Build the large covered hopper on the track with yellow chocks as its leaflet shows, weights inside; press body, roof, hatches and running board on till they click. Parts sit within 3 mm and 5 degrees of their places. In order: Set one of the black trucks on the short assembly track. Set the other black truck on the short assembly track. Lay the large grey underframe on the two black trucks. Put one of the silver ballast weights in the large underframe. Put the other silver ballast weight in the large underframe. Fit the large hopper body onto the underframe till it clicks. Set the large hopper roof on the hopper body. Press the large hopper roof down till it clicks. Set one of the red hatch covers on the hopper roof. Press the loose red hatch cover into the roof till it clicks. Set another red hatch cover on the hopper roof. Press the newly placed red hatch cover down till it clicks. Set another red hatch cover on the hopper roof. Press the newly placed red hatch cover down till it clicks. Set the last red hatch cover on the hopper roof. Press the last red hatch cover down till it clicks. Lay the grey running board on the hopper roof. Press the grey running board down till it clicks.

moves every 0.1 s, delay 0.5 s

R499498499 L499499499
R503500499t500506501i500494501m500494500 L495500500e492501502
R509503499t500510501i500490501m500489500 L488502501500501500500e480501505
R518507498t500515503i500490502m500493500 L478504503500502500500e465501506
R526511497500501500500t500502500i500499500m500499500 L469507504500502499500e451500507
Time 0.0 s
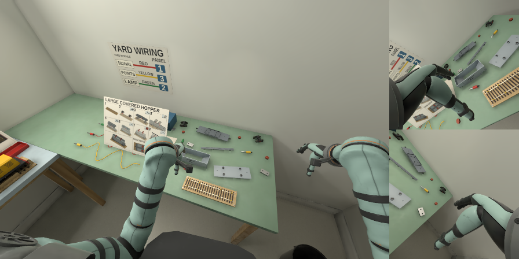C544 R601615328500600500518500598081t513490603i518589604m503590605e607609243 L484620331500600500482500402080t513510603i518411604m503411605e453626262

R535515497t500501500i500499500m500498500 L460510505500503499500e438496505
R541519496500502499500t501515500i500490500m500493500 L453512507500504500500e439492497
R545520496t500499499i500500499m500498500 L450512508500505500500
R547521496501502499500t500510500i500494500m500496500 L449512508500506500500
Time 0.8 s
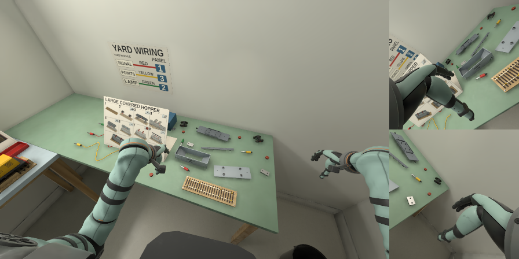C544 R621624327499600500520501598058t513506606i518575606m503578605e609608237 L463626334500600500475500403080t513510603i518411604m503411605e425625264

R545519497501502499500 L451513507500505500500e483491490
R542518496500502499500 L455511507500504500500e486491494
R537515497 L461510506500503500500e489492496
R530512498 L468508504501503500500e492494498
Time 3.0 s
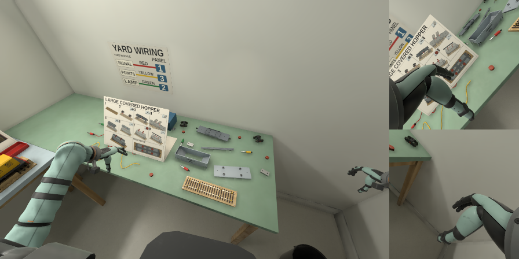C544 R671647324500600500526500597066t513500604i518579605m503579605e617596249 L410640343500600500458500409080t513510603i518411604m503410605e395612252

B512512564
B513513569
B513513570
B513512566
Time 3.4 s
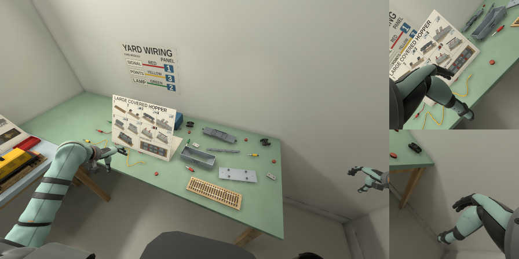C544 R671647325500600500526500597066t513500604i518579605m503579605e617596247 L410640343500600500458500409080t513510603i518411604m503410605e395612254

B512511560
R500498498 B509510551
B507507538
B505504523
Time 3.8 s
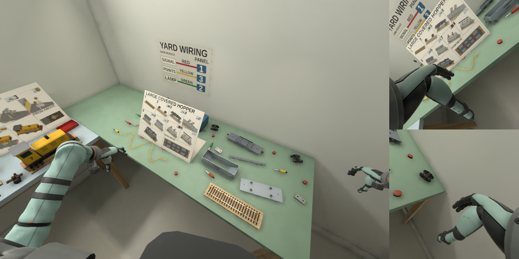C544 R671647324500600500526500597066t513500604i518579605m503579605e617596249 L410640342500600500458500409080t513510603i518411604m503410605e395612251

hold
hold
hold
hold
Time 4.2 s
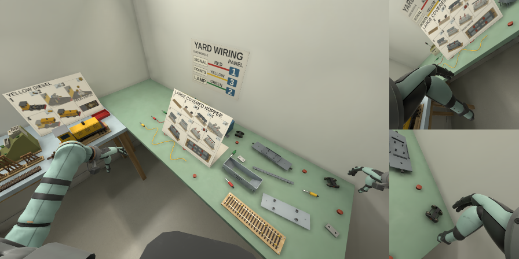C544 R671647324500600499526501597066t513500604i518579605m503579605e617596248 L410640342500600500458500409080t513510603i518411604m503410605e395612250

hold
hold
hold
hold
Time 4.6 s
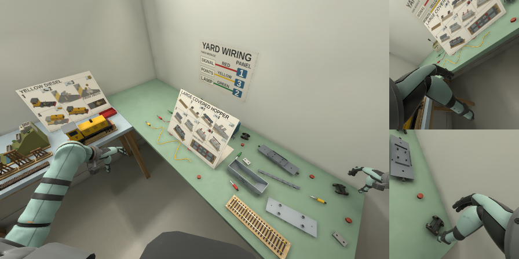C544 R671647324500600500526500597066t513500604i518579605m503579605e617596249 L410640342500600500458500409080t513510603i518411604m503410605e394612251

hold
hold
hold
R499498500
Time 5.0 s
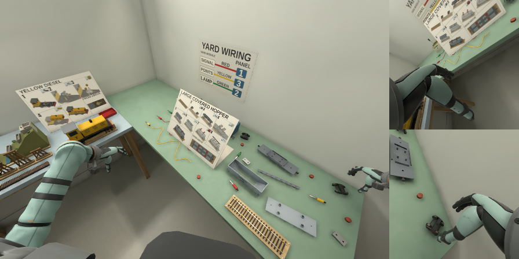C544 R671647324500600500526500597066t513500604i518579605m503579605e617596249 L410640342500600500458500409080t513510603i518411604m503410605e395612251

Re501505498 Le497503501
Re502509497 L500498499e496505502
R500497499e503511497 Le495507502
Re503509497 Le495506502
Re503511497 L499498499e495507503
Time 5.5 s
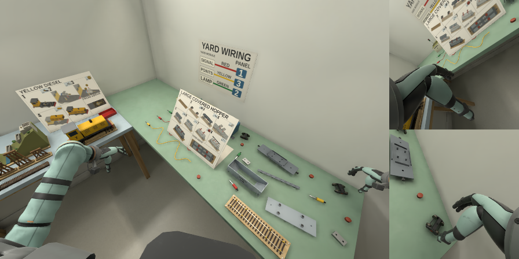C544 R671647324500600500526500597066t513500604i518579605m503579605e617596249 L410640342500600500458500409080t513510603i518411604m503410605e394612252

Re503512496 Le493507503
Re504513496 Le492508504
Re504514497 Le492508504
Re505515497 Le492509505
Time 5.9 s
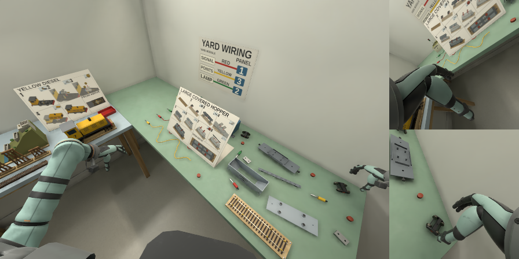C544 R671643323500600500526500597066t513500604i518579605m503579605e618596247 L410636341500600500458500409080t513510603i518411604m503410605e392611251

Re505515497 Le491509505
Re506516497 Le490509505
Re506516498 L500497499e490508506
R499497499e506516498 Le490508506
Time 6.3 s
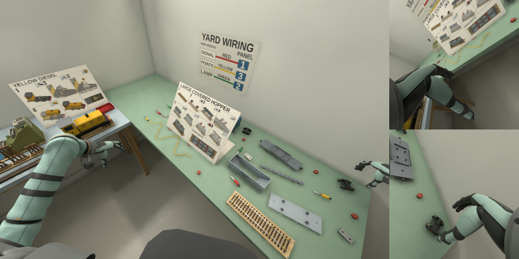C545 R670637321500600500526500597066t513500604i518579605m503579605e619596243 L409630340500600500458500409080t513510603i518411604m503410605e389608251

Re507515498 Le490507506
Re507515499 Le490507506
R500498499e507515500 Le490507506
Re507514500 Le490506506
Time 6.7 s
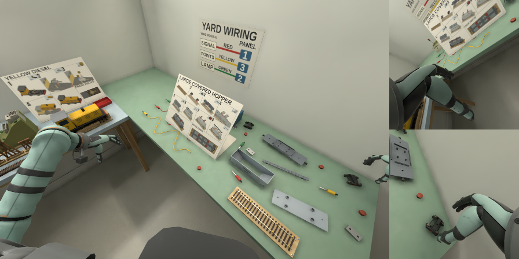C546 R670629319500600500526500597066t513500604i518579605m503579605e621593240 L409622337500600500458500409080t513510603i518411604m503410605e385603249

Re507513500 Le491506506
Re507513500 Le491505506
Re507513501 L499499499e491505506
Re507513501 Le492506506
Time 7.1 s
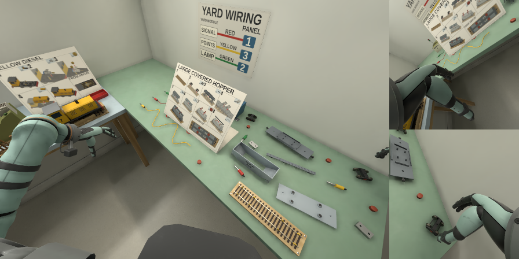C548 R669617314500600500526500597066t513500604i518579605m503579605e623590234 L408610332500600500458500409080t513510603i518411604m503410605e379596248

Re507512501 Le493506506
Re507511501 Le494506506
Re507511501 Le494505506
Re507511502 Le494506506
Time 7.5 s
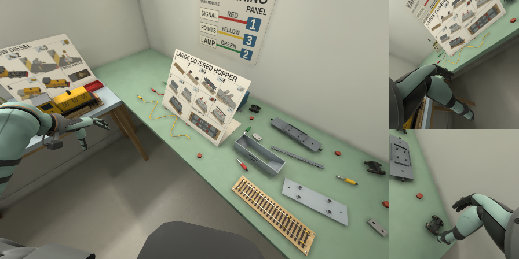C551 R668607309500600500526500597066t513500604i518579605m503579605e626586229 L407600327500600500458500409080t513510603i518411604m503410605e374588245

R500499499e507511502 Le495507507
Re507511502 Le496507507
R499499499e507511503 Le496507507
Re506509503 L500500499e497507506
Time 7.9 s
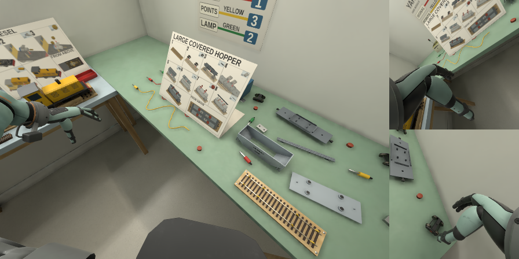C553 R667596304500600500526500597066t513500604i518579605m503579605e628580224 L406589321500600500459500409080t513510603i518411604m503410605e370579241

Re504507503 Le498506506
R500499499e503505503 Le499504505
R500500499e503505502 L499500499e499504504
Re502505502 Le499504504
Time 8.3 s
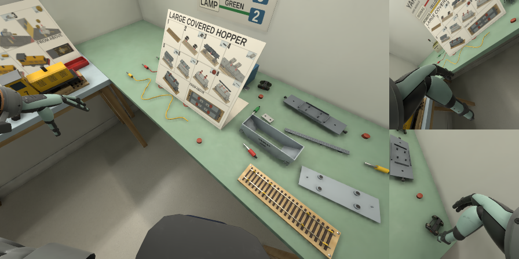C556 R665584298500600500525500597066t513500604i518579605m503579605e630573218 L404577314500600500459500409080t513510603i518411604m503410605e367570237

Re502504503 Le499503504
hold
R499501499
Re500502501 Le500502502
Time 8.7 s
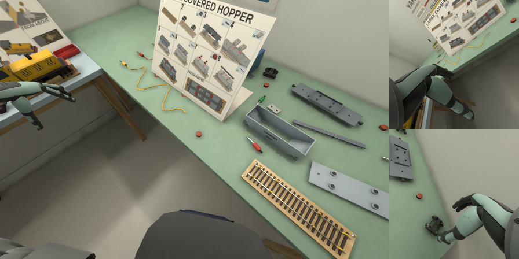C558 R665576294500600500525500597066t513500604i518579605m503579605e631567214 L404569310500600500459500409080t513510603i518411604m503410605e365564234

hold
R500499499
hold
hold
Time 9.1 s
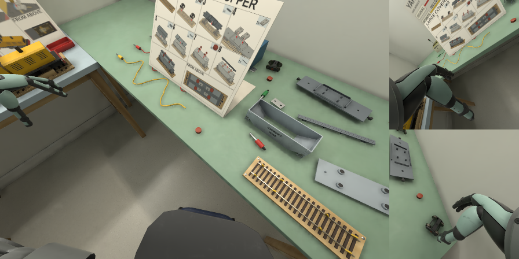C560 R664572291500600500525500597066t513500604i518579605m503579605e631564212 L403565307500600500459500409080t513510603i518411604m503410605e365561232

R500500499
R500505501
R501510502
R503516503
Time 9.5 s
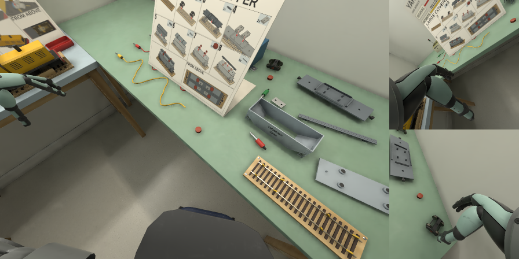C560 R664571291500600500525500597066t513500604i518579605m503579605e631564212 L403564307500600500459500409080t513510603i518411604m503410605e365561232

R504520504
R505520504
R504518503
R502513502
R501509501
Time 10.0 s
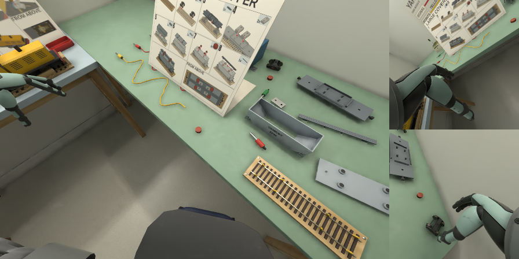C560 R664573292500600500525500597066t513500604i518579605m503579605e631565213 L403564307500600500459500409080t513510603i518411604m503410605e365561232

hold
R500500500
hold
hold
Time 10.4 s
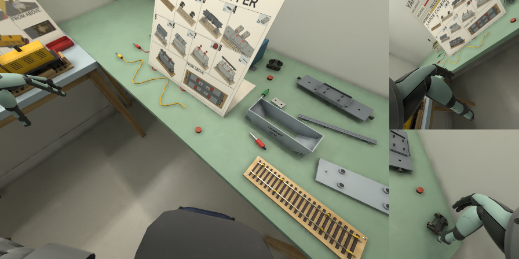C560 R666582294500600500525500597066t513500604i518579605m503579605e629570214 L403564307500600500459500409080t513510603i518411604m503410605e364561232

R500503499
R500507499
R500509499
R500511499e496511502
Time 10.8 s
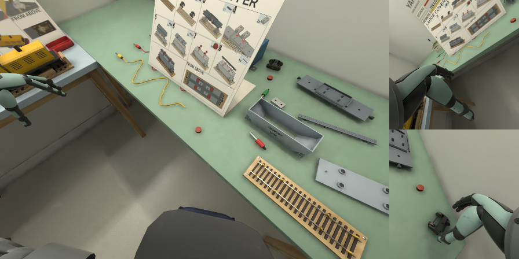C560 R667585294500600500525500597066t513500604i518579605m503579605e629571215 L403564307500600500459500409080t513510603i518411604m503410605e365561232

R500513499
R500514499
R500510499
R499507499
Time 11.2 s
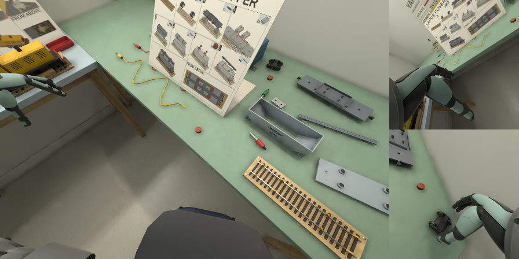C560 R667588294500600500525500597066t513500604i518579605m503579605e628573214 L403564307500600500459500409080t513510603i518411604m503410605e365561232

R499503499
hold
hold
Rt500506500i500495500m500495500
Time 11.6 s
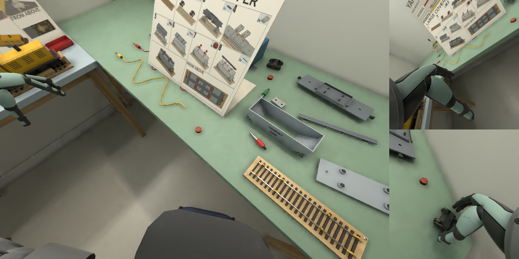C560 R667593294500600500525500597066t513500604i518579605m503579605e627576214 L403564307500600500459500409080t513510603i518411604m503410605e364561232

hold
Rt500506500i500495500m500495500
Rt500506500i500495500m500495500
Rt500505500i500495500m500495500
Rt500505500i500495500m500495500
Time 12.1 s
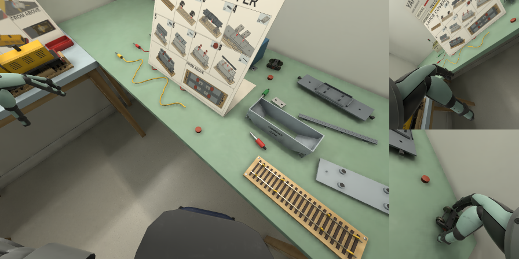C560 R667595294500600500525500597064t513501604i518578605m503578605e627577214 L403564307500600500459500409080t513510603i518411604m503410605e365561232

Rt500505500i500495500m500495500
Ri500495500m500495500
Rt499500500i500495500m500495500
Rt500504500i500498500m500499500
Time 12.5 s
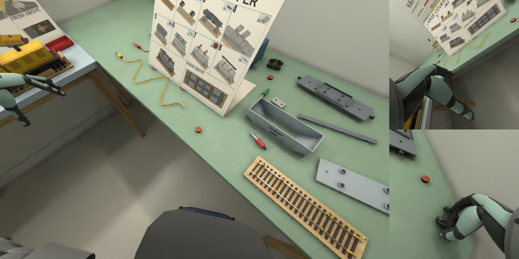C560 R667595294500600500525500597052t513508604i518572605m504572605e627577214 L403564307500600500459500409080t513510603i518411604m503410605e365561232

Rt501513499i500494499m500498499
Rt502521496i500490498m500496498
Rt502522496i500488498m500494498
Rt501521496i499486498m500492499
R499494499m500491499
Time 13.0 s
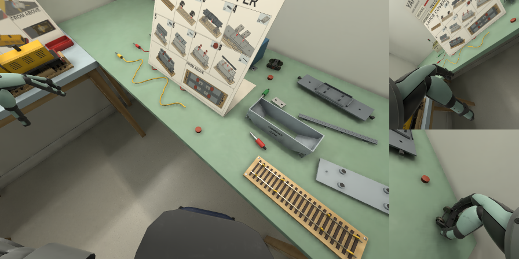C560 R667595294500600500525500597044t513510604i518566605m504566606e627577214 L403564307500600500459500409080t513510603i518411604m503410605e365561232

R499487499
R498478499500497500500m500492498
R495470498500491500500
R489466497500486500500
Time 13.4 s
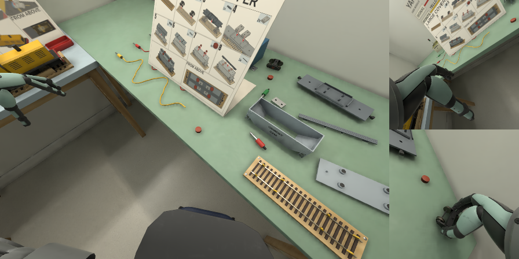C560 R667595294500600500525500597041t513513604i518567605m504567605e627577214 L403564307500600500459500409080t513510603i518411604m503410605e365561232

R480466496500483500500
R472470494500482501500
R467476493500482501500e502493497
R465483493500481501500
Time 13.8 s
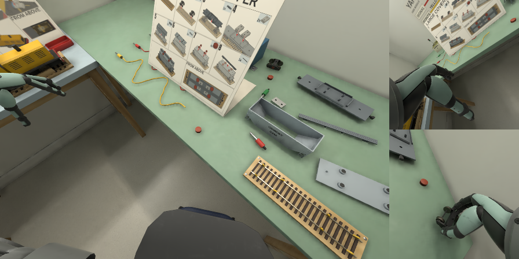C560 R667590294500600500523500597041t513513604i517566605m503566606e628574214 L403564307500600500459500409080t513510603i518411604m503410605e364561232

R464489493500481501500
R464493493500481501500
R465495493500481501500
R466496493500481501500
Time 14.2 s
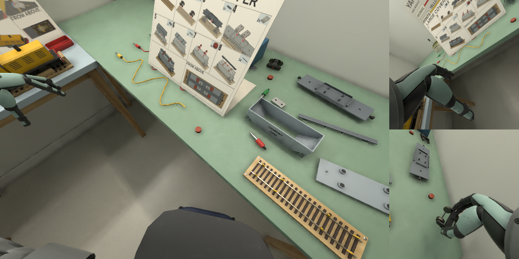C560 R659576293500600500499500600041t513513604i517566605m503566605e630567213 L403564307500600500459500409080t513510603i518411604m503410605e364561232

R466498493500481501500
R466499493500481501500e500501501
R467499493500481501500e500502503
R467499493500481501500e500501504
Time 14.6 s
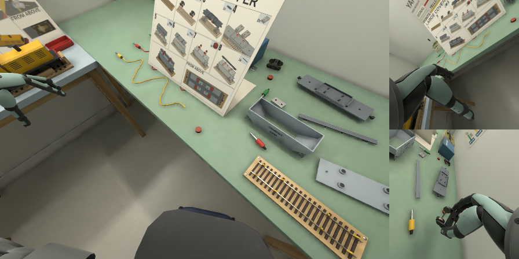C560 R643571290501600500471500596041t513513604i517566605m503566605e631566211 L403564307500600500459500409080t513510603i518411604m503410605e365561232

R468499493499481501500e500499505
R468499494499481501500
R468499494500481501500
R468499493500481501500
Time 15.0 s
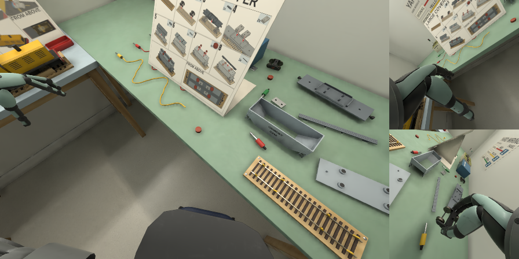C560 R629571287501600500446500584041t513513604i517566605m503566605e631566209 L403564307500600500459500409080t513510603i518411604m503410605e365561232

R468499493500481501500
R468499494500481501500
R468498494500481501500e500499514
R468498493500481501500
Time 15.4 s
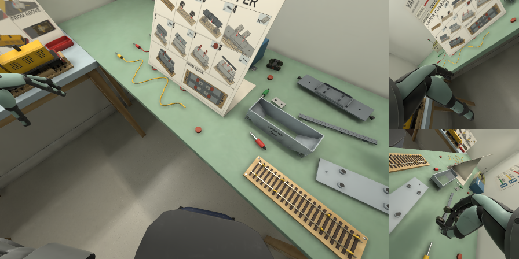C560 R615571284501600500424501565041t513513604i517566605m503566605e631566211 L403564307500600500459500409080t513510603i518411604m503410605e365561232

R468499493500481501500t500521495
R468499493500481501500
R468499493500481501500
R467499494500481501500
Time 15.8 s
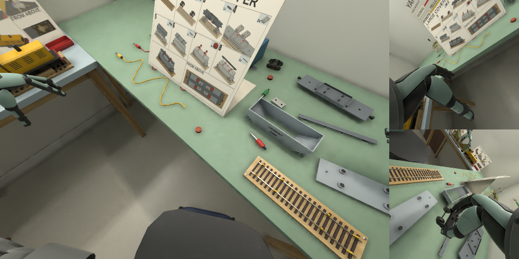C560 R601571282501600500409501541041t513513604i517566605m503566605e631564213 L403564307500600500459500409080t513510603i518411604m503410605e365561232

R466499494500481501500
R466499493500481501500e499487522
R465500493500481501500e500478521
R465501493500482501500e496484526
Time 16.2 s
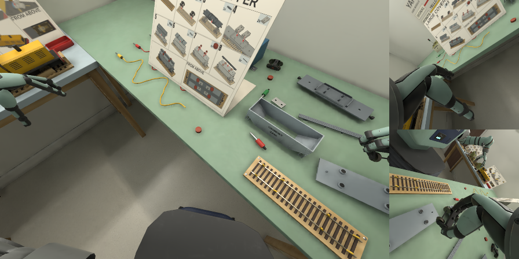C560 R587571279501600500401501513041t512513604i517566605m503566605e631562220 L403564307500600500459500409080t513510603i518411604m503410605e365561232

R464502492500482501500e491499533
R463504492501481501500 L500499499
R463508493501481501500
R464513493500482501500
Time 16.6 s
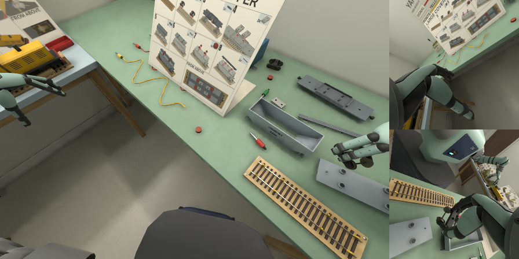C560 R572571276501600500401501483041t512513604i517566605m503566605e631558229 L403564307500600500459500409080t513510603i518411604m503410605e365561232

R468518493500483501500
R475521494500485501500
R484523496500488501500
R492520497501491501500
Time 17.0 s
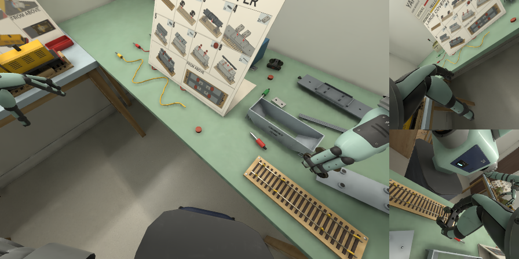C560 R557572273501600500410501456041t512513604i517566605m503566605e627556243 L403564307500600500459500409080t513510603i518411604m503410605e365561232

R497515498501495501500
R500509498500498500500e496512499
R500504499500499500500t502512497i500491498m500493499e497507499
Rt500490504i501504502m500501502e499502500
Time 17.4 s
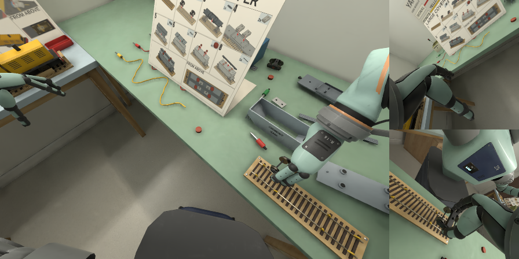C560 R543580271501600500424500435041t512513604i517566605m503566605e618564257 L403564306500600500459500409080t513510603i518411604m503410605e365561232

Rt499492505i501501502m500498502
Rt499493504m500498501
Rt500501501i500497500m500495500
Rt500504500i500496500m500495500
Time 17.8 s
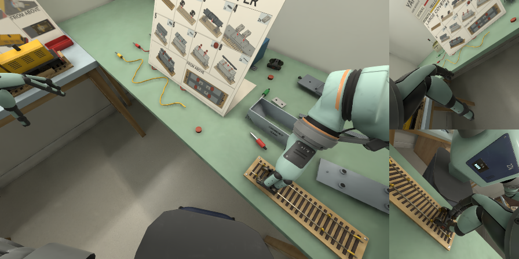C560 R541588270500600500430500428013t513531600i517554603m503559604e615570258 L403564306500600500459500409080t513510603i518411604m503410605e365561232

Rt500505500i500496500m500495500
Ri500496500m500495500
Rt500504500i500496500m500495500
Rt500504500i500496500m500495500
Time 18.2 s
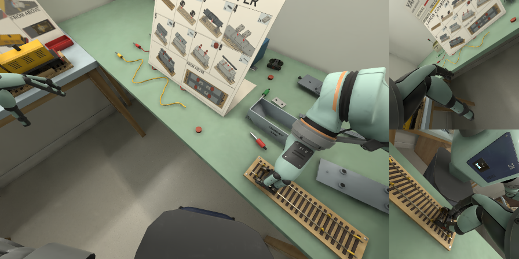C560 R541588270500600500431500428017t513526604i518554605m503557605e614571258 L403564306500600500459500409080t513510603i518411604m503410605e365561232

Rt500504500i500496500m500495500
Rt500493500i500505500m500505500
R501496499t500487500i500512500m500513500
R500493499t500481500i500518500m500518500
